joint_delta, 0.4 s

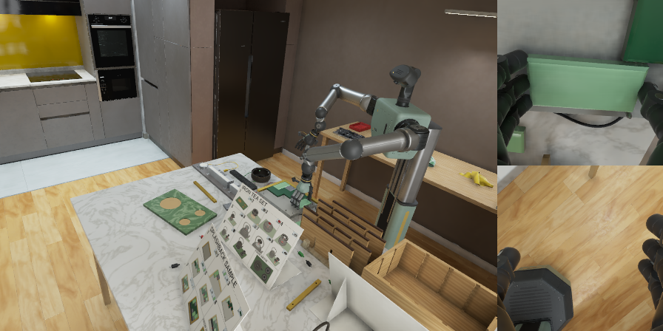R joints 98 65 -118 127 -62 -33 -124, 488 -320 154, 42 -8 -91, -1 -100 9, 114, tips 0 -66 145, 23 65 147, 0 65 146, -23 65 147. L joints 86 20 -118 84 -61 -2 -169, 538 119 39, 1 1 -100, -81 -59 -1, 98, tips 0 63 145, 23 -53 146, 0 -53 147, -23 -53 147. Torso joints 893. Base. Camera 960 1631 1080, -5 -88 -47, -100 3 7

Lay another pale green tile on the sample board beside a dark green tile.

R500500500500500500500499t500500500i500500500m500500500r500500500 L500500500500500500500503t500501500i500499500m500499500r500499500 B500500500
